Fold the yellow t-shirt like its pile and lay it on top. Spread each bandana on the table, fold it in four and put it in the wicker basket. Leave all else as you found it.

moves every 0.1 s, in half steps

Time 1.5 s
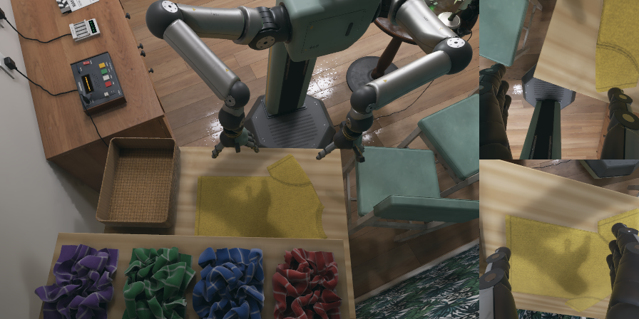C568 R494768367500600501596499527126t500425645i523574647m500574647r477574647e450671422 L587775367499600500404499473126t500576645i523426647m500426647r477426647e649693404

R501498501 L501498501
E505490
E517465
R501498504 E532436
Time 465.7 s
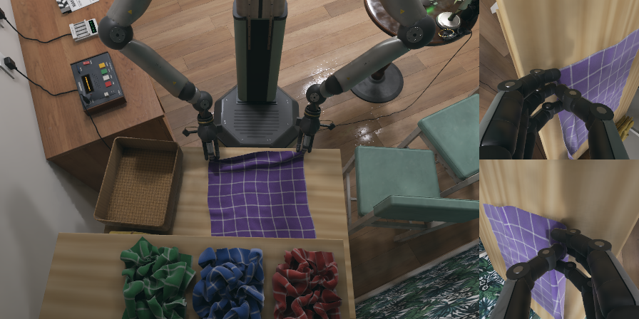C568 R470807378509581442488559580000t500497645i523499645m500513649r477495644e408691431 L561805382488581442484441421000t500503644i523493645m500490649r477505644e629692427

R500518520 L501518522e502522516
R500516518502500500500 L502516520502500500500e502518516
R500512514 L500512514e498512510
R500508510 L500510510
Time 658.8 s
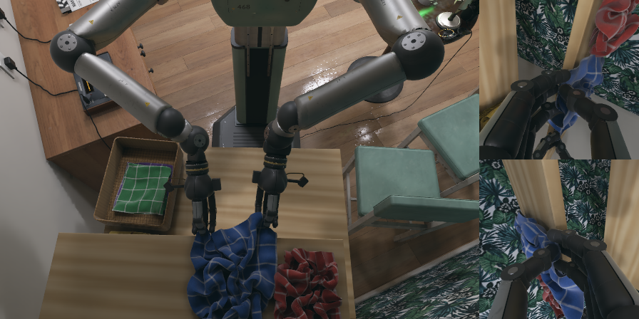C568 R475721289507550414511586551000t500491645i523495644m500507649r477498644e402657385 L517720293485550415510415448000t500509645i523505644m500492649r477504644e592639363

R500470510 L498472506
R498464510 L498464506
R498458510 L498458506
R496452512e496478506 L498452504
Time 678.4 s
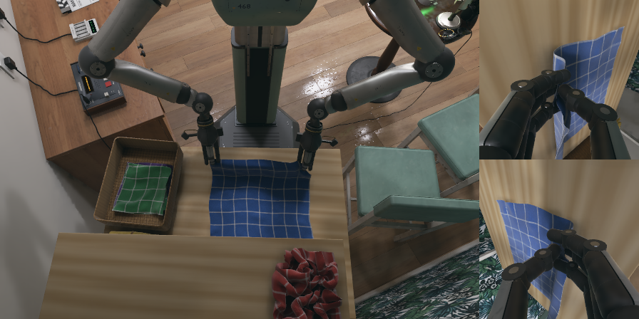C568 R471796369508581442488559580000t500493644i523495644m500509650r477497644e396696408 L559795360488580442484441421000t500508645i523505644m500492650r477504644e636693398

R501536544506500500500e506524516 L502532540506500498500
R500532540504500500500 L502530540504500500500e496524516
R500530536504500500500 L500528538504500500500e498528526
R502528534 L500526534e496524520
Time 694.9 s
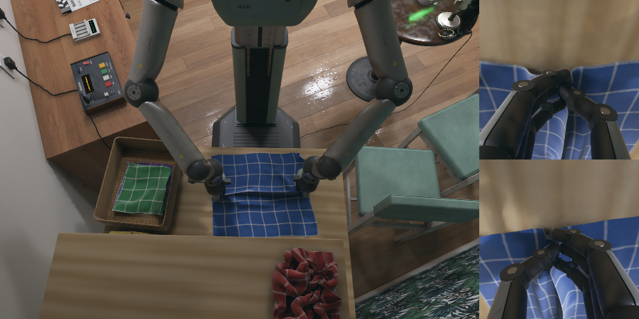C568 R476810343500600501500499600000t500490645i523500645m500507648r477498645e427705388 L559808343500600501500501400000t500509645i523505644m500493649r477504645e610702384

R498474502 L502472502
R498472502r500497499 L500468502
R500470502498500500500 L500464502498500500500
R500468502 L500460502
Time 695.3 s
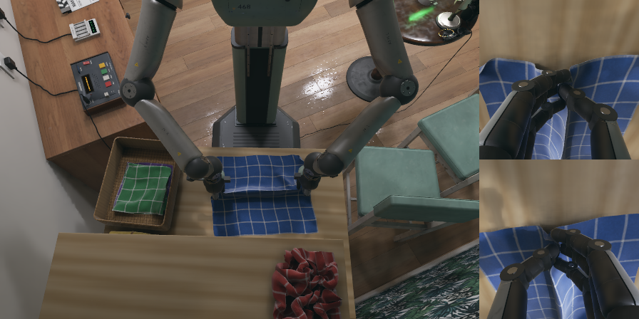C568 R476804343500600501500499600000t500491645i523499645m500507648r477497645e425703388 L559801343500600500500500400000t500509645i523505644m500493649r477504645e613700384

R500466504 L500458502498502500500
R500464504498502500500 L500456498498504500500
R500462504498504500500 L500456496498504500500e506474486
R500460504e490480490 L500454496e506464480
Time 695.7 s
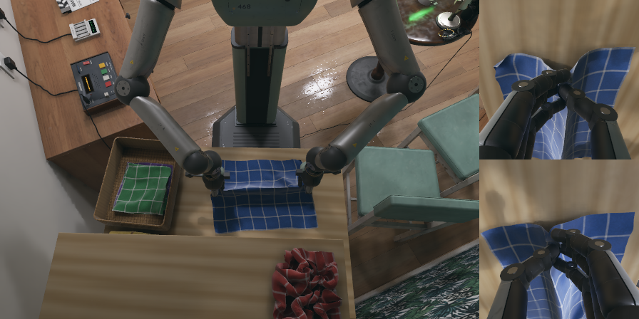C568 R476797343500600499502501600000t500491645i523499645m500508648r477497645e422700388 L559792342500600498497498400000t500509645i523505644m500493649r477504645e616696383

R498462504498502500500i500499500e490470484 L500454496498502500500e506458478
R498462506498504500500e490466484 L500456494498504500500e504458478
R500462506e492466484 L500458494e500460478
R498462506500502500500e492464482 L498460494500504500500e498460480
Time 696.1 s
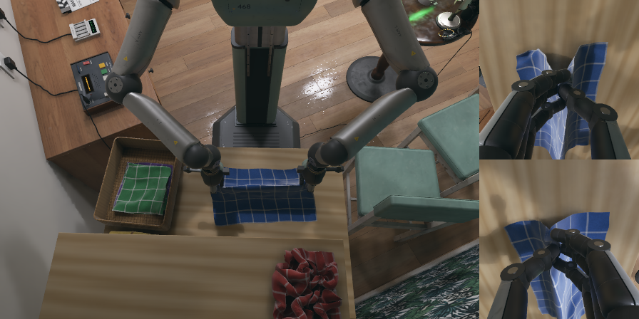C568 R476788344500600498504502600000t500491645i523499645m500508648r477497645e418693385 L559782340500600497495497400000t500509645i523505644m500493649r477504645e618686379

R498464504500504500500e492464484 L498462492498504500500e498460480
R498464504e494464484 L496466488496508500500e498460482
R498464506498502500500e492462486 L494468486496512500500e498468486
R496464506496506502500e490462488 L490466482494512502500e494468486
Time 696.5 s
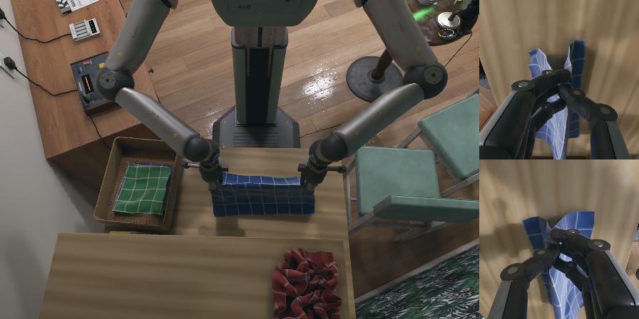C568 R475780344500600497506503600000t500491645i523498645m500508648r477496645e416685382 L558774337499600495489495401000t500509645i523505644m500493649r477504645e618678375

R496466508496508502500e490464490 L486466478494512502500e492464486
R492464508494508500500e486460494 L482466474494514502500e486470484
R488462508492510500500e482458496 L480468472494514500500
R482462508494512500500e482458498 L478472470494514500500
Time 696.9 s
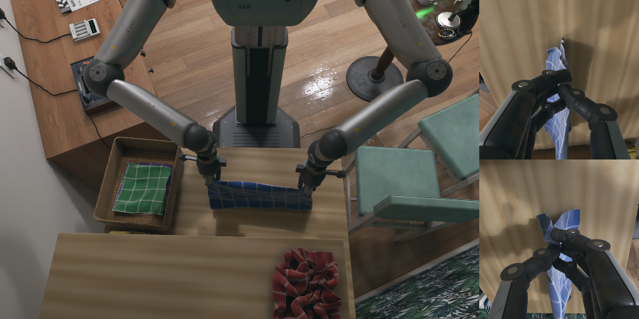C568 R473773345499600492512508599000t500491645i523498645m500508648r477496645e412676381 L554767331497599490479490403000t500509645i523505644m500493649r477504644e616671372

R480464508494510502500e484458498 L476474468492514502500
R480466508492510502500e484458500 L474478466492514502500
R482472508492510502500e488464500 L476484470494514502500
R484480506494510500500e488478504 L478488470494514502500
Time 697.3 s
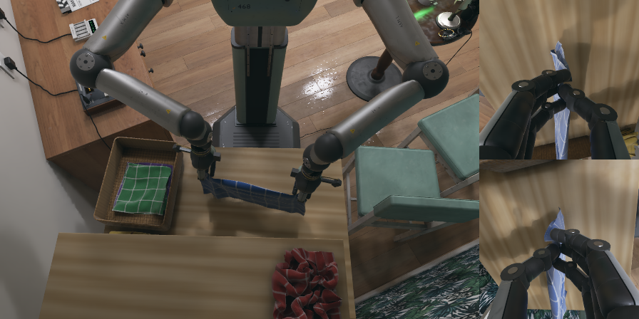C568 R469766346497599486520514597000t500491645i523498645m500508648r477496645e408667381 L548763324495599486469485406000t500509645i523505644m500493649r477504644e612669370

R484486504494510500500t500510495e490490506 L478494470494514502500
R486492504494512502500 L478498470494514502500
R488496504494512502500 L478498472496514502500
R490498504496512502500 L478498472496514502500
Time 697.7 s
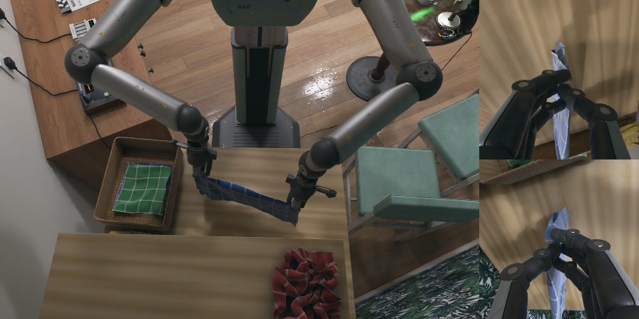C568 R466764347495598483527518595000t500492645i523498645m500508648r477496645e406666383 L544762318492598483460481410000t500509645i523505644m500493649r477504644e607668368

R490500502496512502500e504492496 L478498472496514502500
R490500504496512502500e506486494 L476498470496514504500
R492498504496512502500e504488494 L476498470496516504500e472510492
R492496502496512502500e502494496 L476498472496516502500
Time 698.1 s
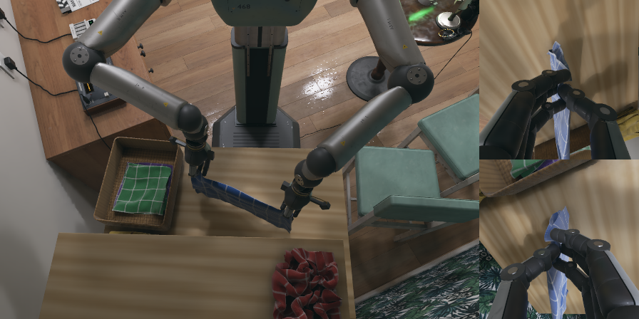C568 R463764347491598480537522590000t500492645i523498645m500508648r477496645e406663382 L537762310487598482450478417000t500509645i523505644m500493649r477504644e602669366

R492498502496512502500e506498496 L476498472496514502500
R492498502496512502500e504496496 L474498470494514502500
R492498504496512502500e506492494 L474498470496514502500
R492498504496512502500e510488492 L474498470496514504500
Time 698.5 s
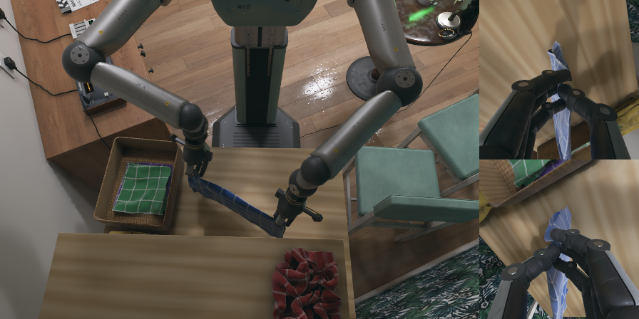C568 R461764347488597479544524587000t500492645i523498645m500508648r477496645e406662382 L532763304485597481442475422000t500508645i523505644m500493649r477504644e595669364

R494498502496512502500e508490492 L474498472496514504500
R494498502496512502500 L476498474496514502500
R496498502496510502500 L478496476496512502500
R496498504498508502500e506496494 L480496476496510502500
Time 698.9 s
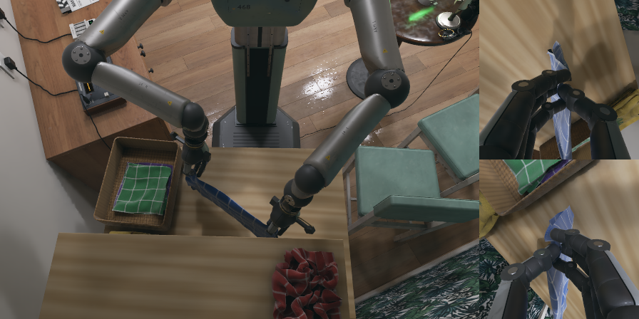C568 R460764347484596477552528581000t500492645i523498645m500508648r477496645e408661381 L525762296480596480434472430000t500508645i523505644m500492649r477504644e587669363

R496498504498508502500e508490492 L482498478496510502500
R498498502498508502500e512488490 L482498482496508502500
R500498502498506500500e512486492 L484496486498508500500
R500498502498506500500 L488498488498506500500
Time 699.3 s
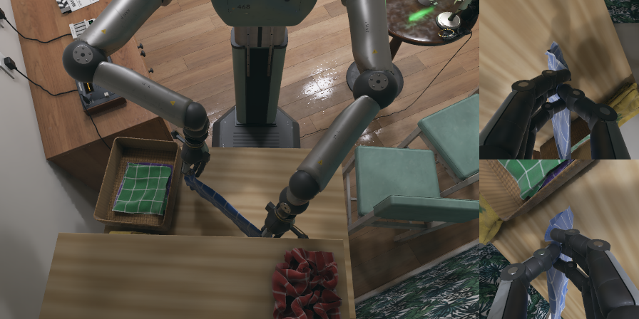C568 R459764347482596476556530578000t500492645i523498645m500508648r477496645e409658379 L521762292478595480430470436000t500508645i523505644m500492649r477504644e580669362

R500498502498506500500 L490498490498504502500
R500498504 L492498492498504502500
R500498504498502502500 L494498496498504500500
hold
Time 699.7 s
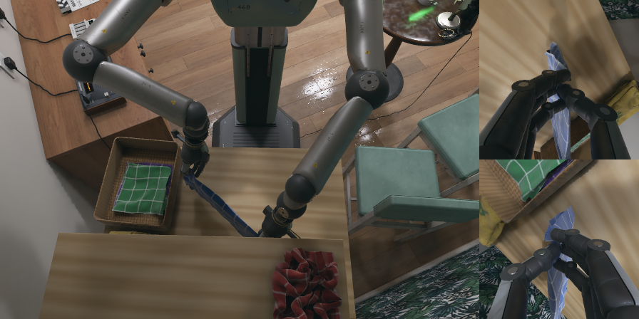C568 R458764347481595476558531576000t500492645i523498645m500508648r477496645e410658379 L519763289477595480428469438000t500508645i523505644m500492649r477504644e576669362

L502496502
R502498502
hold
hold
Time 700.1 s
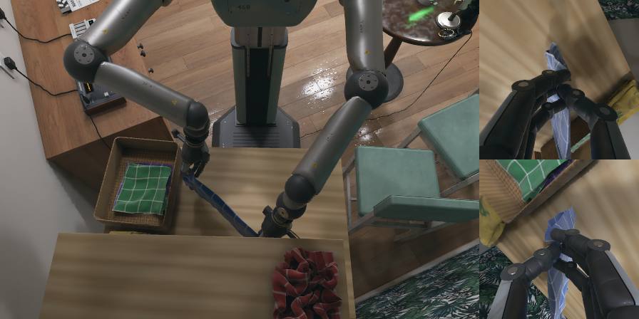C568 R458764347481595475558531575000t500492644i523498645m500508648r477496645e410658378 L519762289477595480428469439000t500508645i523505644m500492649r477504644e576669362

hold
hold
R504496504 L504498506
hold
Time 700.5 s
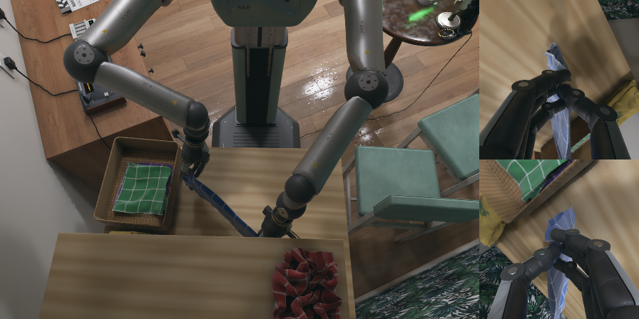C568 R458764347481595476558531575000t500492644i523498645m500508648r477496645e410658378 L519762289477595480428469439000t500508645i523505644m500492649r477504644e577669362

hold
hold
hold
hold
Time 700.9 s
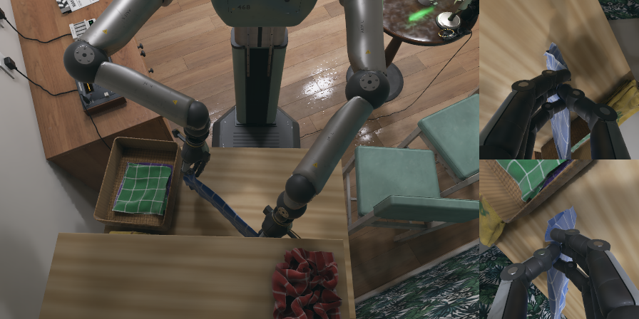C568 R459764347481595476558531575000t500492644i523498645m500508648r477496645e410658378 L519762289477595480428469438000t500508645i523505644m500492649r477504644e577669362

hold
hold
hold
hold
R502504504 L502502506500500502500
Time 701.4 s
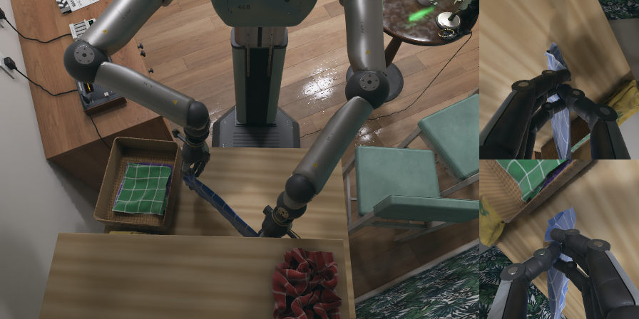C568 R459764347481595475558531575000t500492644i523498645m500508648r477496645e410658378 L519762289476595480428469439000t500508645i523505644m500492649r477504644e577669362

R502510506498500502500 L504510506
R504516508496500502500 L506516508498502504500
R508520508496498502500 L508520510496502504500
R510522510494498504500 L514524512496502504500
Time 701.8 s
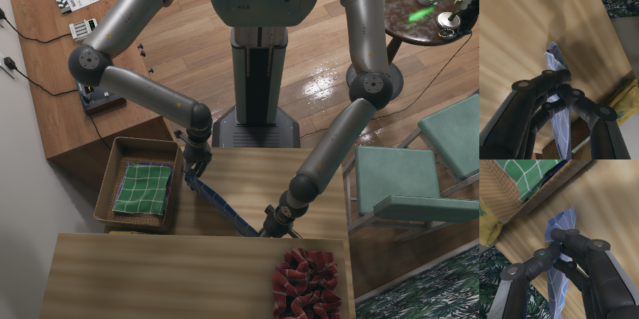C568 R459768348480594473557534575000t500492644i523498645m500508648r477496645e412661378 L520767291474594478428466440000t500508645i523505644m500492649r477504644e580671363

R512524514492498506500 L514524514494502506500
R516524520494498504500 L520522518494502508500
R522522524494498504500 L524522524496502508500e544512509
R528518530494498504500 L528520530496502506500
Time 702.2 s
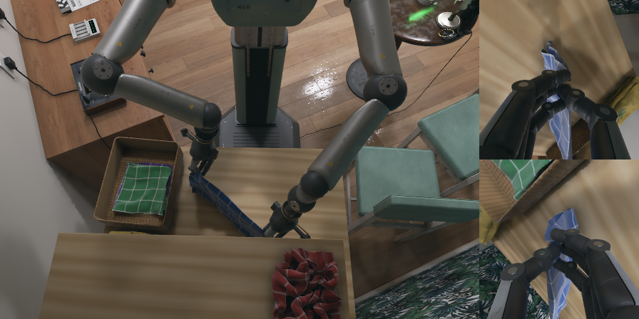C568 R463774352477592468554539574000t500492644i523498645m500508648r477496645e417666375 L524772294469592475429460442000t500508645i523505644m500492649r477504644e590675365

R532518532494498504500e556512475 L532518534496502506500
R532518534494498504500e568506473 L534520536496502506500
R530518530494500504500e564514479 L532520534496502504500
R528522530496500504500e552524485 L528522532496500504500
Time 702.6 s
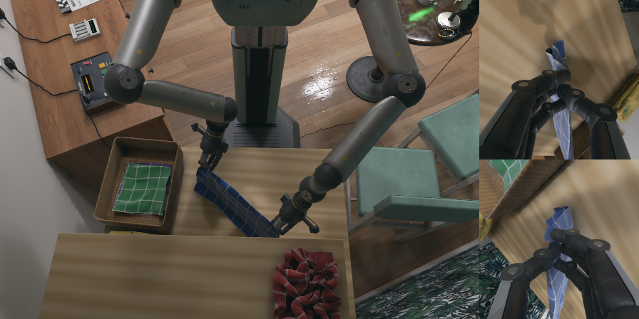C568 R471778359474590464553544573000t500492644i523498645m500508648r477496645e430668370 L531777301465590473429456444000t500508645i523505644m500492649r477504644e602677368

R526526530e552520487 L526524530
R524526530e554510487 L524524528
R522528528e548516493 L524526530
R522528526498500502500 L524528530500500502500
